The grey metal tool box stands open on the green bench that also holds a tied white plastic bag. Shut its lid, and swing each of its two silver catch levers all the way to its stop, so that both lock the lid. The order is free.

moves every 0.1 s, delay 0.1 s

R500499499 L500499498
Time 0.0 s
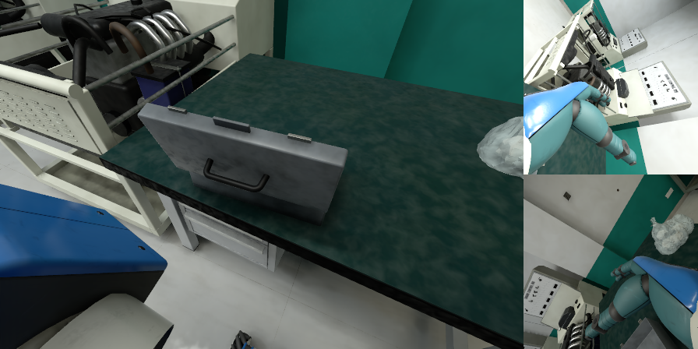C546 R576504312442491581577527558096t515488623i521606624m504606625e632544206 L446479376549484586577461449096t515512623i521394624m504394625e386534304

B500502498
B499508493
L499498499 B497516485
B495524477
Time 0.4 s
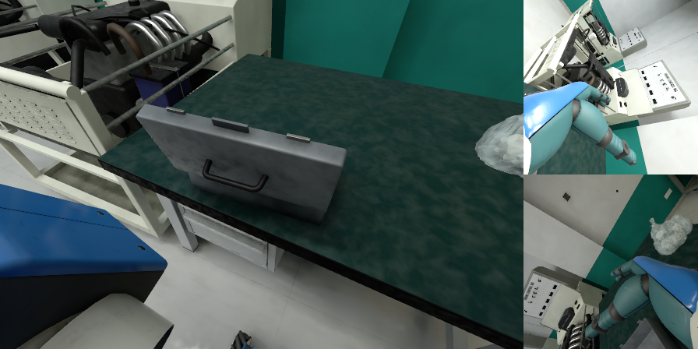C546 R576504312442491581576527558096t515488623i521606624m504606625e630544206 L446479376549484586577462449096t515512623i521394624m504394625e385534305

R493497500 B494532470
B493540464
B493547458
B492553451
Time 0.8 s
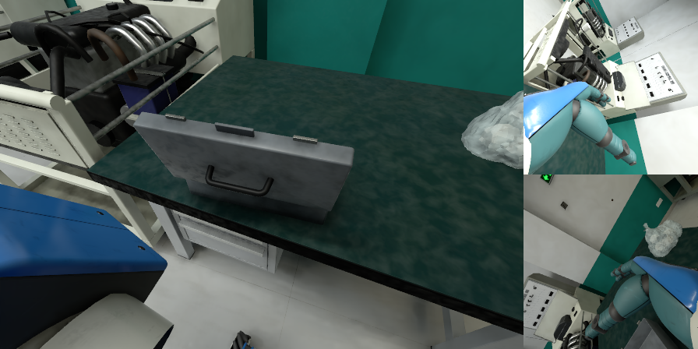C546 R575504312442491581576527558096t515488623i521606624m504606625e631543207 L445479376549484586577462449096t515512623i521394624m504394625e385535305

B491558446
B490563441
B491566439
B491570435
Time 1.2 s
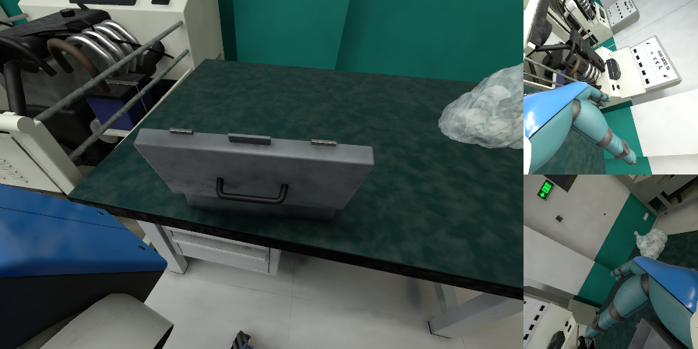C546 R576504312442491581577527558096t515488623i521606624m504606625e631544207 L445479376549484586577462449096t515512623i521394624m504394625e386535305

B490572434
B490572433
B490572433
L500499499 B490572433
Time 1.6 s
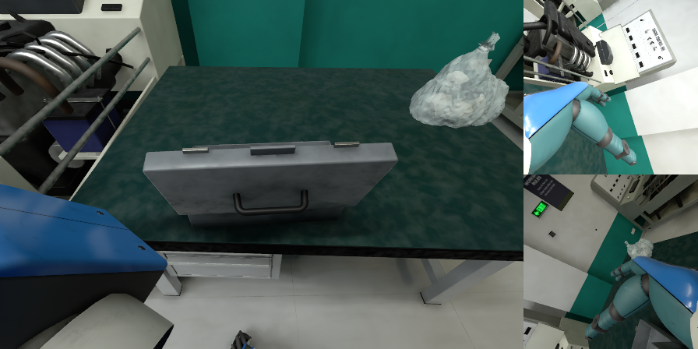C546 R576504312442491581577527558096t515488623i521606624m504606625e632544206 L446479376548484586577461449096t515512623i521394624m504394625e387534304

B490571434
B491567437
B491564440
B491560445
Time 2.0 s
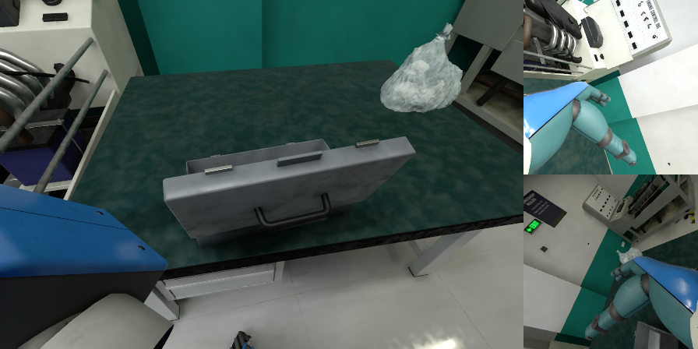C546 R576504312442491581577527558096t515488623i521606624m504606625e633544206 L446480376548484586577461449096t515512623i521394624m504394625e387534304

B491555449
B492549455
B493542461
B494535468
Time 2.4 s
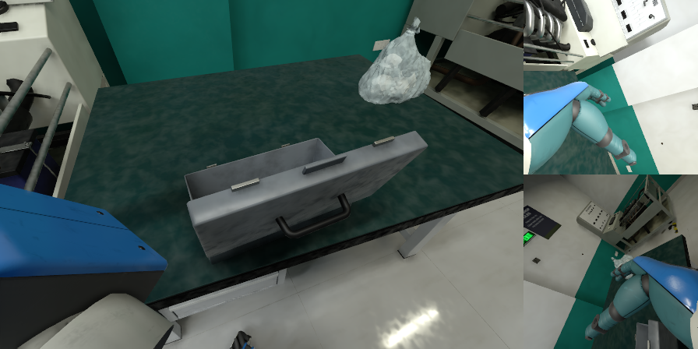C546 R576504312442491581577527558096t515488623i521606624m504606625e633544205 L446480376549484586577461449096t515512623i521394624m504394625e388534304

B496527474
B497519482
B498511490
hold
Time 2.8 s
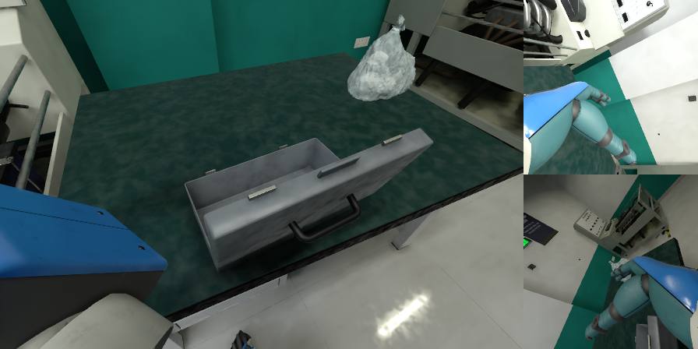C546 R577504311442491581577527558096t515488623i521606624m504606625e633544204 L446480376549484586577461449096t515512623i521394624m504394625e388533303

hold
hold
hold
hold
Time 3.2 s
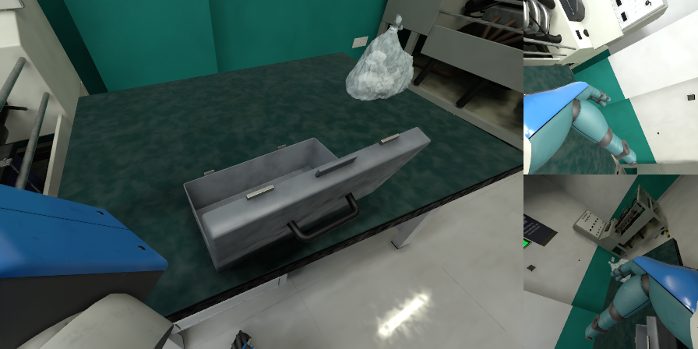C546 R576504312442491581577527558096t515488623i521606624m504606625e632544206 L446479376549484586577462449096t515512623i521394624m504394625e386534304

hold
hold
hold
hold
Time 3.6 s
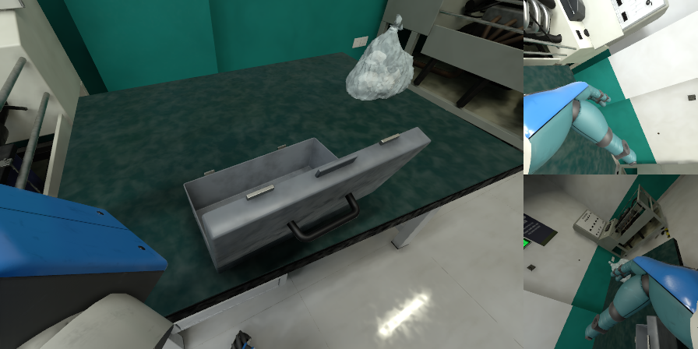C546 R576504312442491581577527558096t515488623i521606624m504606625e632544206 L446480376549484586577461449096t515512623i521394624m504394625e387534304

hold
Lt511493502i500495498m500498500
Lt543468499i502485493m500490498
Lt559437483i504470481m500476494
Lt547414463i505471479m500461482
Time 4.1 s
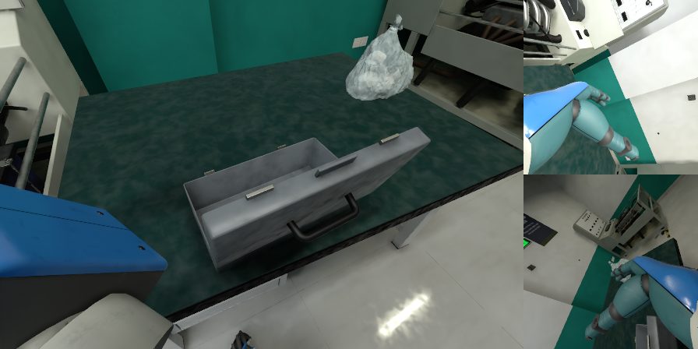C546 R576504312442491581577527558096t515488623i521606624m504606625e632544206 L446480376549484586577461449095t541497625i522385620m504388625e386534304

Lt503411452i504475478m500465480
Lt484441465m500482488
Li501495494m500491492
Lt489492496i500506505m500498498
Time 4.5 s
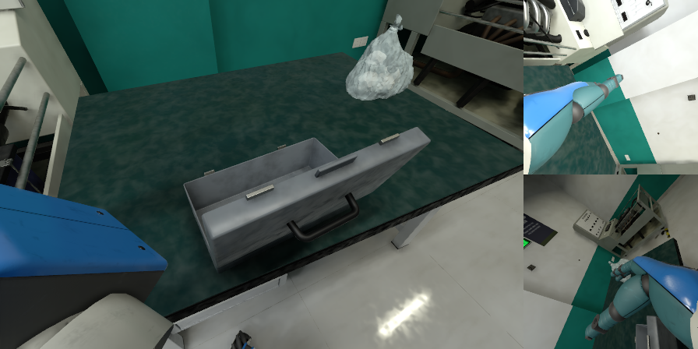C546 R576504312442491581577527558096t515488623i521606624m504606625e632544206 L446479376549484586577461449033t565402578i527357598m504351606e386534304

Lt498499500i498526516m501513508
Lt502503502i497547512m501541516
Lt504505504i497549503m501553510
Lt505505503i498537493m500549497
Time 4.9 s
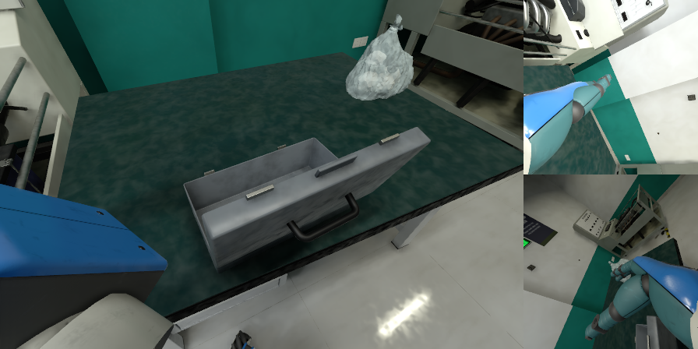C546 R576504312442491581577527558096t515488623i521606624m504606625e632544206 L446479376549484586577461449001t560400577i524393614m505375618e386534304

Lt504503501m500529492
Li500507496
Lt501501500m500505498
Rt500503501i500497501m500496500 L500499499
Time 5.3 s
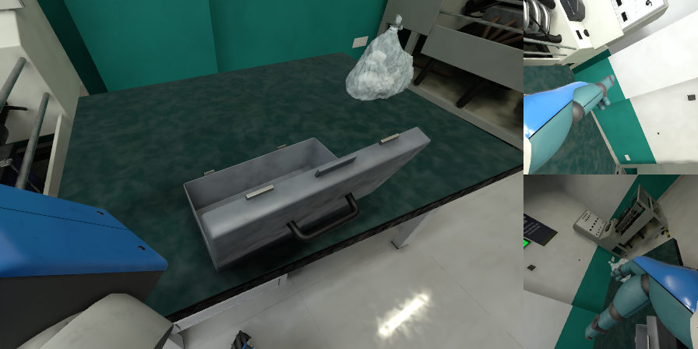C546 R576504312442491581577527558096t515488623i521606624m504606625e632544206 L446479376549484586577461449000t565404579i523419606m505414612e386534304

R496504501500497495500t500512501i500488501m500488500 L500508505496501502500
R491511505501494489500m500488500 L501520512492502504500
R486522510501490482500t500513500i500488500m500488500 L503536521486503506500
R482530512502486477500t500511500i500490500m500488500 L504548528481504507500
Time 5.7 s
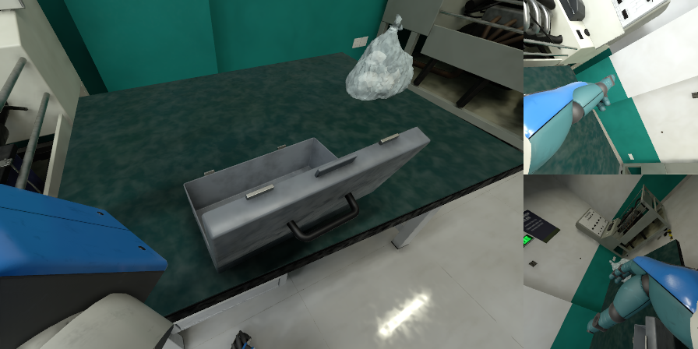C546 R574507313437496578576520562081t515499625i521594626m504595625e632545207 L446485379550491586577461451000t565405579i523420605m505416611e386536305

R480536511503484474500t500512500i500488500m500488500 L504556529478505508500
R480538507505483473500t500514500i500489500m500488500 L504559526477506509500
R481540503506483474500t500512500i500489500m500488500 L504561521478507508500
R482541500507483474500t500506500i500494500m500493500 L503562518478508508500
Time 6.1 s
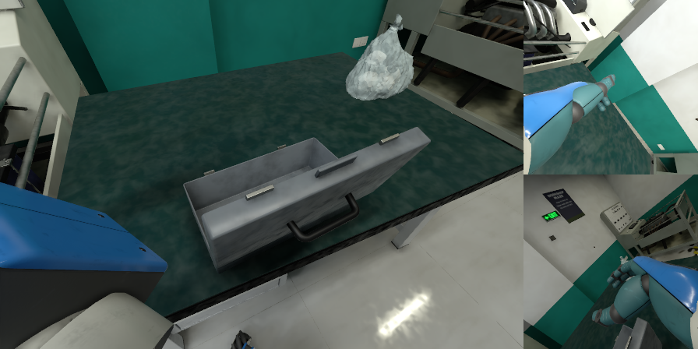C546 R566522316424516563563493577053t515513624i521581626m504581625e632550206 L448508390555521580579456457000t565405579i523420605m505416611e386536304

R483542497509483475500t500504499i500496499m500498499e499500489 L503563515478508507500
R484543494510483476500t500499500i500497500m500498500 L502563512478508506500
R485545490512482478500t500503500i500497500m500497500 L503565508478509505500
R485545487513482479500t500505500i500497500m500498500 L502565504478509504500
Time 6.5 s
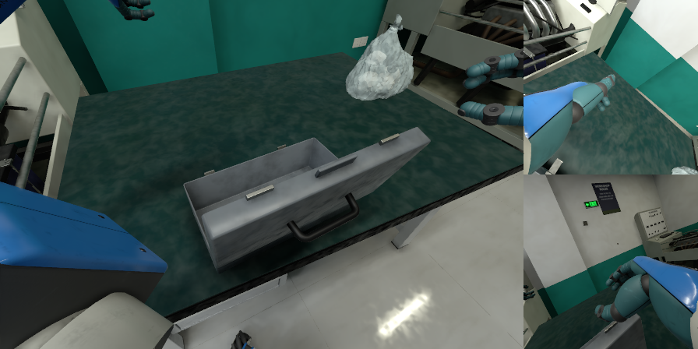C546 R559539315420535549538466586042t515518624i521575625m504576625e632549202 L449533395560547564578451462000t565405579i523420605m505416611e387538306

R486545483515482480500t501518497i500489498m500494499 L503566500478510504500
R487544480517483481500t500502500i500498500m500499500 L502566497478510503500
R487544477519484483500i500501500 L502566493478510502500
R485545475521484485500i500505501 L502566489478510501500e504526509
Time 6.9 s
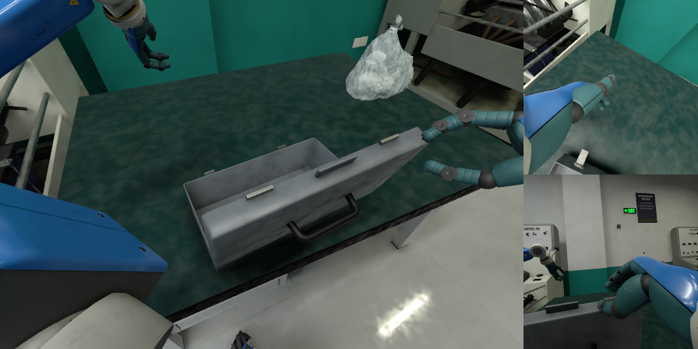C546 R554557309421547539506442582028t516527623i521568625m504571625e631546199 L451560395565565539576444468000t565405579i523420605m505416611e388545309

R484545474522486487500 L503565485479510500500e503528507
R483546474523487489500t500498500 L503564483479510499500
R479544478521490492500 L503561481481509498500
R476542485518492494500 L503555480483507498500
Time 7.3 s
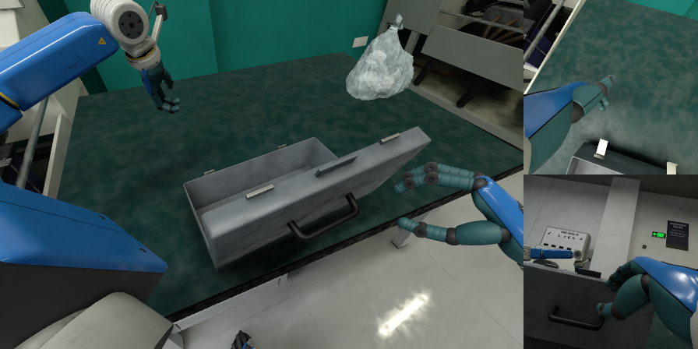C546 R548575299422548540482422560036t515522624i521572625m504573625e631558198 L452586389569572510572435475000t565405579i523420605m505416611e389555311

R477533493512495496500e498534515 L503543482487506498500
R481523500507497498500 L502530486491504499500
R488511502 L501515491495502499500
R494504501 L500506495
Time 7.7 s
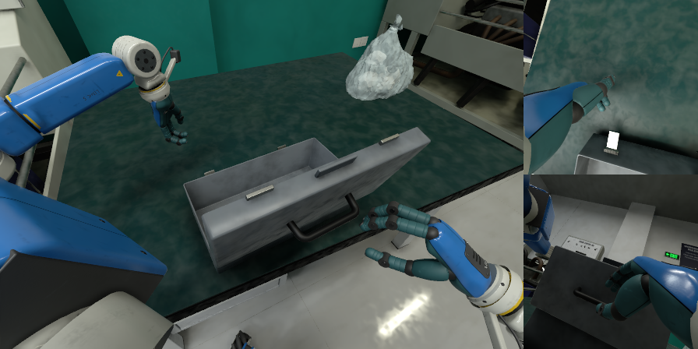C546 R540587297421545542476415546036t515521624i521572625m504573625e630570203 L453602382570571494569430481000t565405579i523420605m505416611e389561311

hold
hold
hold
L501498499
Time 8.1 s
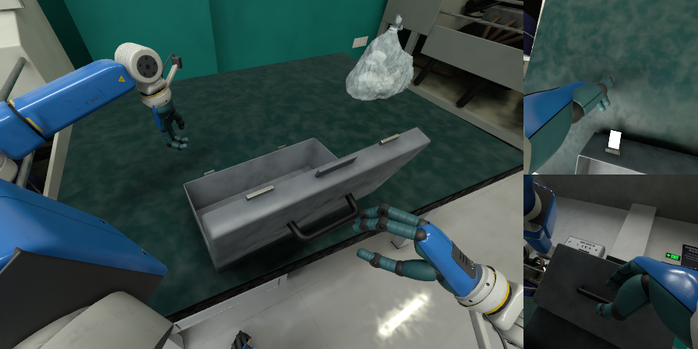C546 R539588298421546542476415547036t515521624i521572625m504573625e630570204 L453603382571570493568429482000t565405579i523420605m505416611e389561311

hold
R501498498 L501497498
hold
hold
L500498498
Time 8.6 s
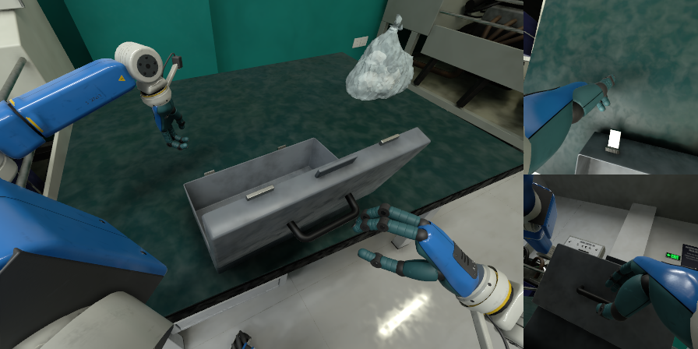C546 R539588298421546542476415547036t515521624i521572625m504573625e630570203 L453602381571570493568429482000t565405579i523420605m505416611e389561311

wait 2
R492503508t500501500i500499500e500506516 L500498499
R484508518t501506499i500496499m500498499
R479509521t500504500i500498500m500499500
R481507518t501512498i500493499m500496499
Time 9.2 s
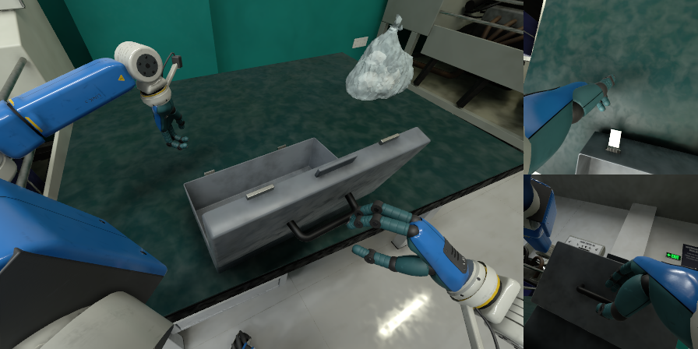C546 R535590302421545542476415547032t515524624i521570625m504572625e630575211 L453602381571570493568429482000t565405579i523420605m505416611e389561311

R485504511t500502501i500497501m500496501
R489503507500500499500t500502501i500496501
R493501504t499500501i500497501m500496501
R495500503t500503500i500494500m500495500
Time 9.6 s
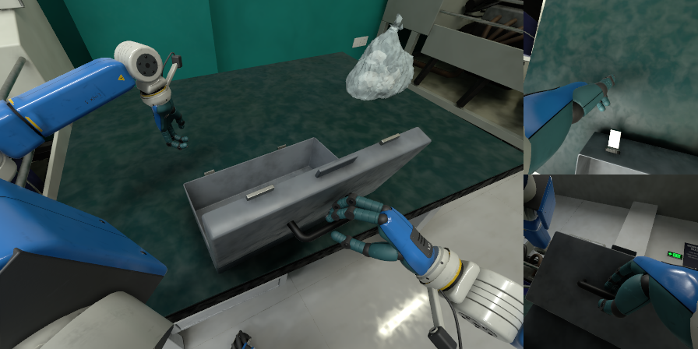C546 R530592307421546541475415547024t515528624i521566626m504568625e628581217 L453602381571570493568429482000t565405579i523420605m505416611e389560311

R496500503t500504500i500493500m500494500
R496499503t500504500i500493500m500494500
R496494505498500499500t500504500i500493500m500495500
R495488509496500498500t500504500i500493499m500495500
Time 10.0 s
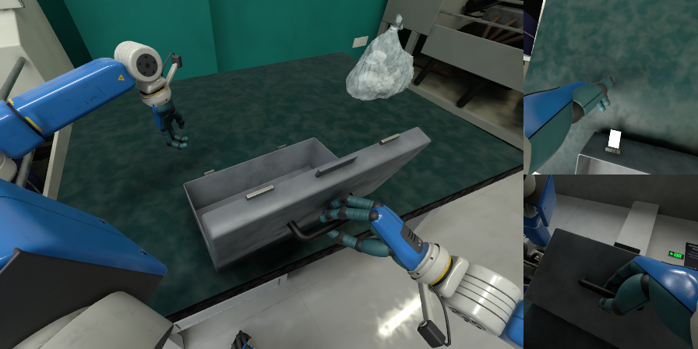C546 R528592308422546541475415547012t515532624i521558626m504560625e627582219 L453602381571570493568429482000t565405579i523420605m505416611e389560311

R491482517493500497500t500502500i500493499m500496500
R487478523491500495500t499500500m500496501
R484478528489500494500t500500499m500496500
R483480530489500494500t500503499m500498500
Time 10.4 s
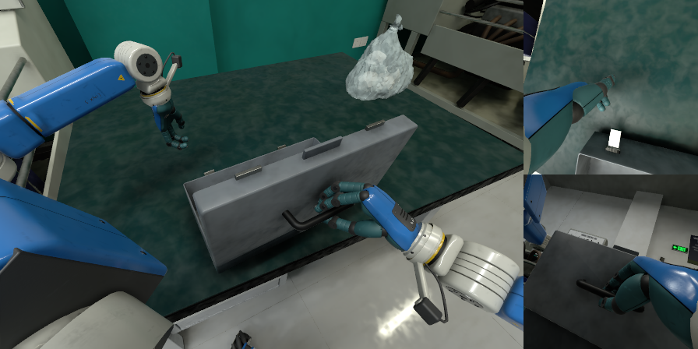C546 R524586315424554536471422555006t515531625i521551625m504554625e627575231 L453602381571570493569430482000t565405579i523420605m505416611e389560311

R483485531489500494500t501516496i499493497m500498498
R482489532490500494500t503526491i499487494m500495497
R482494532490500494500t504530487i498483491m500493495
R483498532490500495500t503526488i498483491m500494497
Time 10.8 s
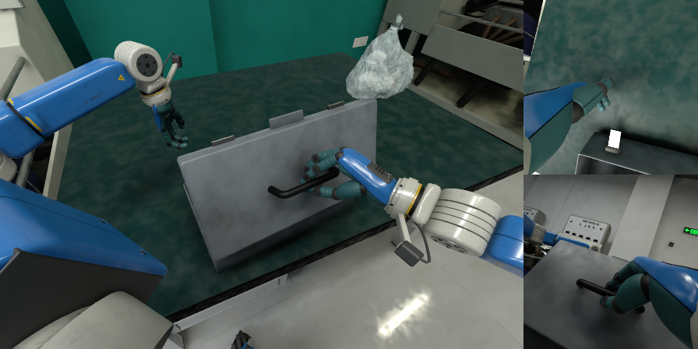C546 R518582327429565527465433565000t515538623i522549625m504550623e624563249 L453602381571570493568429482000t565405579i523420605m505416611e389560311

R483501531490500495500t503524489i496482491
R484503530490500494500t503523490i497482491
R484508529490500494500
R485512527490500494500i497481490 L501499497
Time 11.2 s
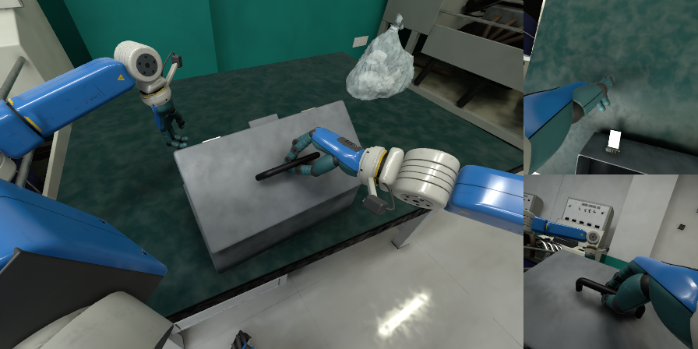C546 R511585339434573517460446574000t515540623i521549624m504547621e615548264 L453602381571570493568429482000t565405579i523420605m505416611e389560310

R486515525490500495500 L501505495498501500500
R489515521491500495500 L502513492496502499500
R492513515493500496500 L504522488494503499500
R495510510496501496500t504524490m500498499 L506529484493503498500
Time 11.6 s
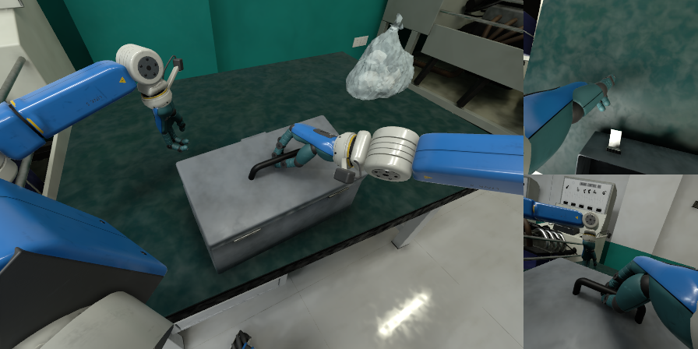C546 R506593349438578507457459580000t515540623i521548624m504547621e602532275 L454606379571570489568428483000t565405579i523420605m505416611e390563311

R497507507498501498500 L507532481493503498500
R498506504 L508532480493502498500
R498505503 L510528482495502498500
R498506503i497481490 L510525484496501499500e503518498
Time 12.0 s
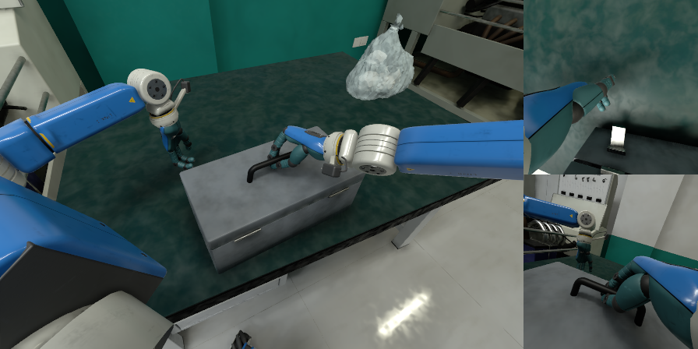C546 R505597352440580505457462582000t515540623i521548624m504546621e598533278 L457618373572566481565425488000t565405579i523420605m505416611e390568310

R498509502 L509518487497501499500
R497512502i497482491 L507512491
R497510501m501497499 L504507496
Rt505524488i498484491
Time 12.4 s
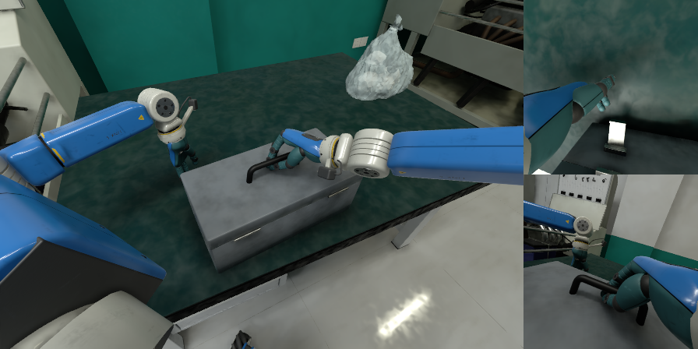C546 R504599353440580506457461582000t514541623i521547624m504546620e597536280 L460625369573565478564424489000t565405579i523420605m505416611e390573310

Ri497484491
hold
hold
Ri497484492 L500499500
R498507499 L502500499
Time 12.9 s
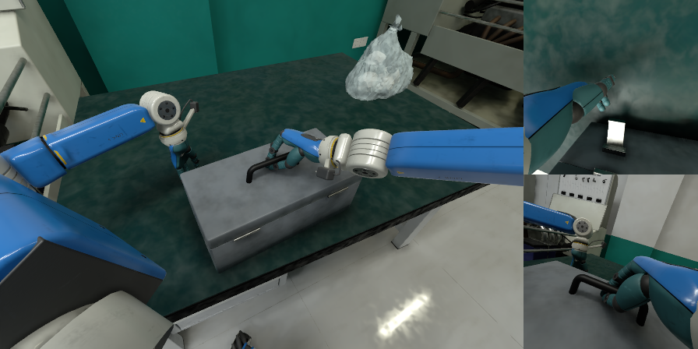C546 R504599354440580506457461581000t514542622i522547624m505546620e597536281 L460625369573565478564424489000t565405579i523420605m505416611e390573310

R497508500 L511503495
R496509501 L521506491
R496509501 L527506489
L524501492
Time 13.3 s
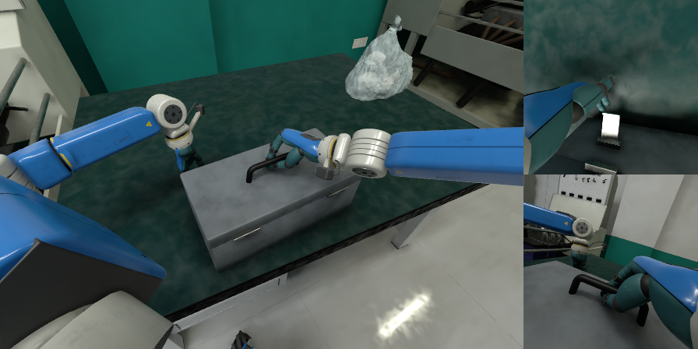C546 R503600354440580507457461581000t514542622i522547624m505545620e596536281 L466627366573565478564424489000t565405579i523420605m505416611e392575312

Rt504524489 L513488501
L500475509
L494469511
L495471507500500499500
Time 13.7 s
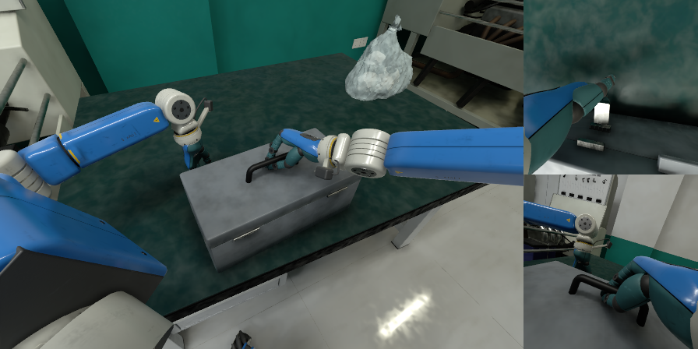C546 R503600354440580507457461581000t514542622i522547624m505545620e596536281 L469620367573565478564424489000t565405579i523420605m505416611e393573314

L499474501
L501476497
L502480494i500500499
L503484494
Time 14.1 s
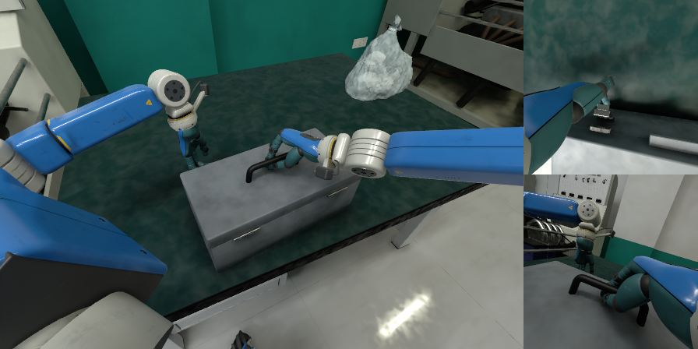C546 R503599354440580507457461581000t514542622i522547624m505545620e596536281 L469610366573565478564424489000t565405579i523420605m505416611e392569315

L502488495
L501492496
L502496494
L504499490i500500501
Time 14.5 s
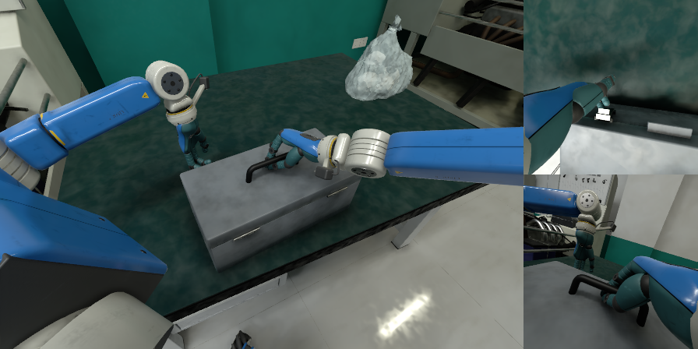C546 R503599354440580507457461581000t514541622i522547624m505545620e596536281 L471607364573565478564424489000t565405579i523420604m506414611e392567315

L506500488
L506501487m498504500
L506502488m497505501
L505503489m495507501
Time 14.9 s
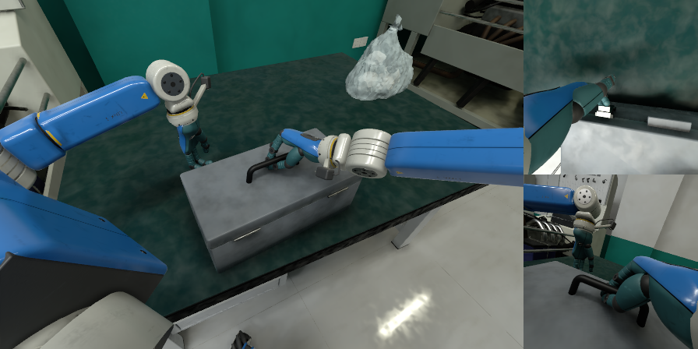C546 R503599354440580507457461581000t515541623i522547624m505545620e597537280 L472606362572566479564425487000t565405579i523419605m509411610e392566313

L505503489m494508501
Lm494509501
Li500500499m494510501
Lm493511501
Lm493512501
R497509500 L503503501m493513501
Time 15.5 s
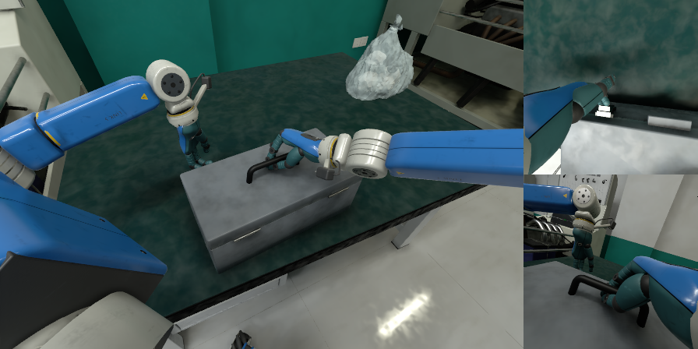C546 R503599354440580507457461581000t515541623i522547624m505545620e598537280 L472606362572566479565425486000t565405579i523419605m509411610e392566313

R496509501 L498504522i500501500m493514501
L502506540e526517522
R496509502498499499500 L513508553m498508500
L525512554m501499500
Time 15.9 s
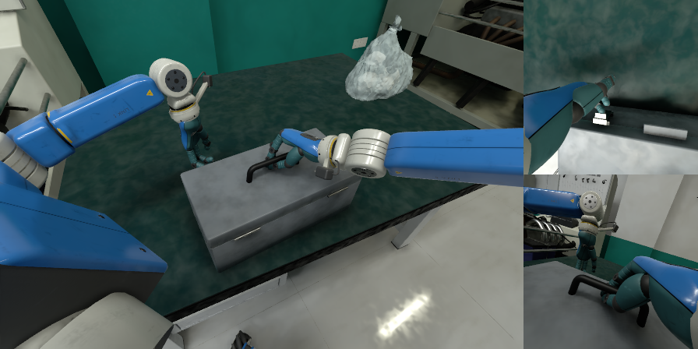C546 R503600355440580507457461581000t514541622i522547624m505545620e596536282 L472607372573565478564424488000t565405579i523420604m502424611e399571321

L534515549m502493500
L539517544m502491500
L543518540m502494500
L546520535m502497500
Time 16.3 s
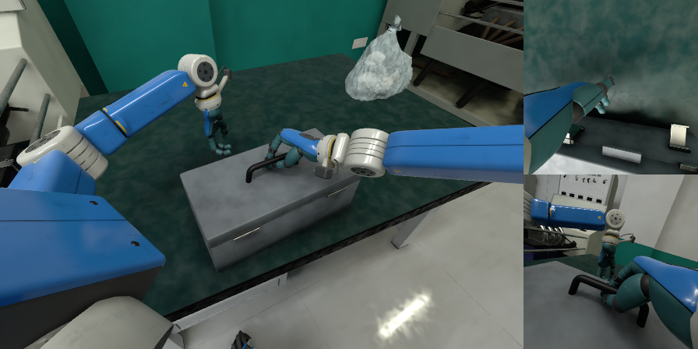C546 R503600355440580506457461581000t515541623i522547624m505545620e595536282 L485613390573564477564424489000t565405579i523420604m503418611e419575333

L549522528
L550526518
L550529506
L545527496
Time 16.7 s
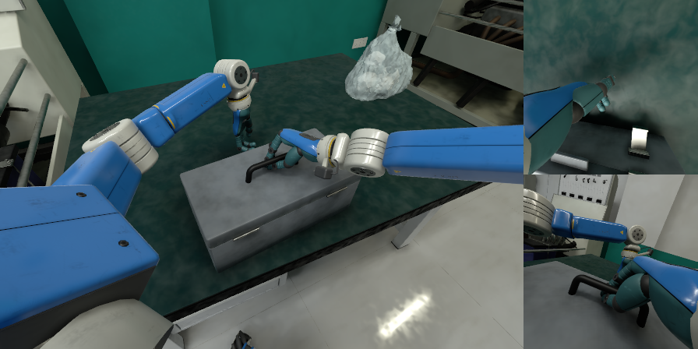C546 R503600355440580506457461581000t515541623i522547624m505545620e595536282 L504621398573564477564424489000t565405579i523420604m505416611e438577339

L538519490
L531510490e520510499
L526504491
L517495497
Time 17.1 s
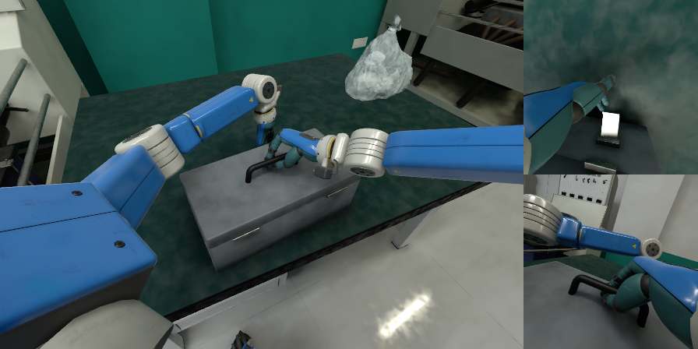C546 R503599355440580506457461581000t515541622i522547624m505545620e595536282 L519627395573565478564424489000t565405579i523420604m505416611e446580339

L505482506
L496472511
L494470510
L496473504
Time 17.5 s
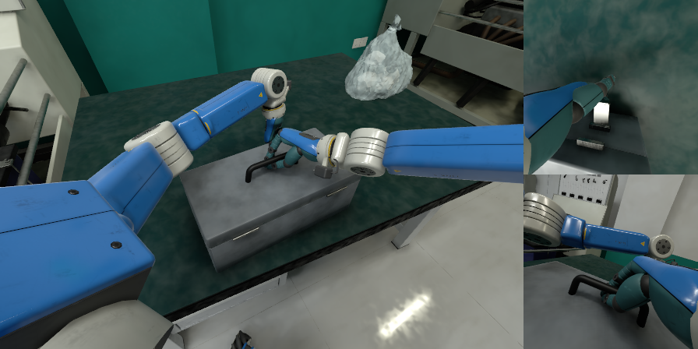C546 R503599355440580506457461581000t515541622i522547624m505545620e595536282 L522619396573565478564424489000t565405579i523420605m505416611e448575340

L499475499i500499500
L501479496
L501482495
L501487495
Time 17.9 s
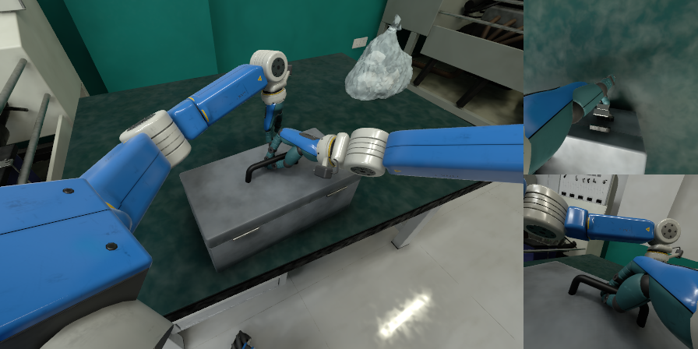C546 R503599355440580506457461581000t515541623i522547624m505545620e595536282 L522610395573565478564424489000t565405579i523419605m505416611e447572341

L501490497
L501495496i500501500
L503497492
L505500489m499502499
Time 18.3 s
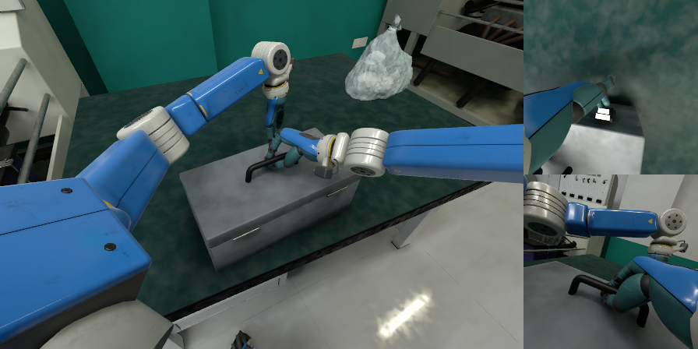C546 R503599355440580506457461581000t515541623i522547624m505545620e595535282 L523606393573565479564424489000t565405579i523419605m506414612e447571341

L506501487m498504499
L506502487
L506502488m496507500
L505502488m495508501
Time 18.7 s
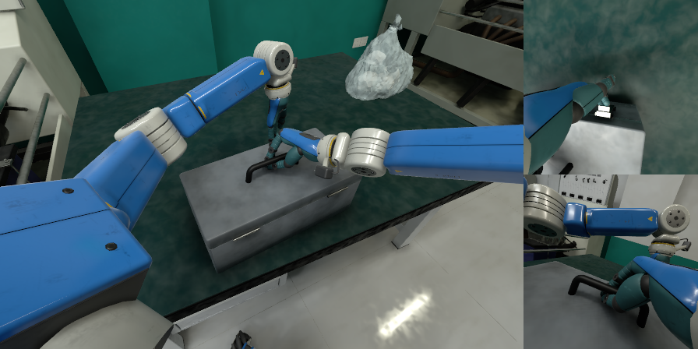C546 R503599354440580506457461581000t515541623i522547624m505545620e596536281 L524606390573566479564425487000t565405579i523419605m510411610e446572340

L505502489m494509501
Lm494510501
Lm493511501
Li499501500m493512501
R496510500m500500501 L504502493m492513501
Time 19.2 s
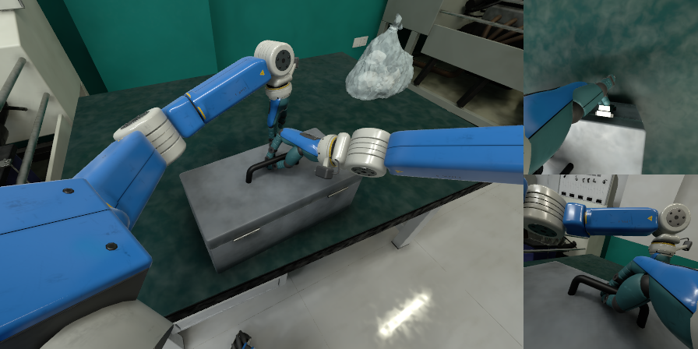C546 R503599354440580506457461581000t515541623i522547624m505544620e596536280 L524606390572566479565425486000t565405579i523419605m510411610e446572340

R499503497t503515494i498494496m499506503 L495500510m492514501
R502496494t501496500i500512502m499513504 L484495529m493514500
R503492493t501482502i500521501m499523505 L476481540m495512499
R502490493t501479502i501521501m500519503 L472465540m499505498
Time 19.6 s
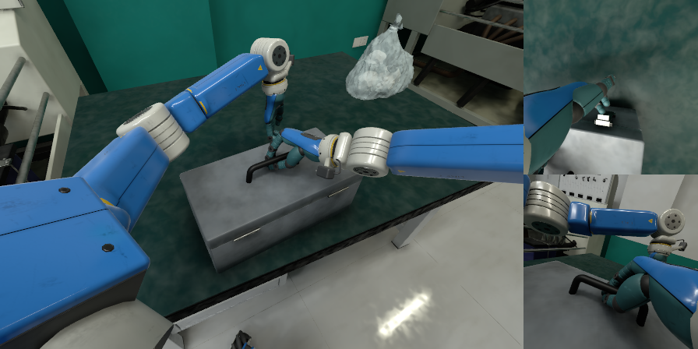C546 R504598353440580506457462582004t515537623i521556625m504556623e597533279 L520604399573564477564424488000t565405579i523420605m502425611e450567341

R502491492t500480502i500516500m500515502 L474453526m501494500
R502491492t500496501i500504500m500504501 L476446513m502491500
R504487493t500497500i500504500m500505501 L477443500m503492500
R506482493 L477443492
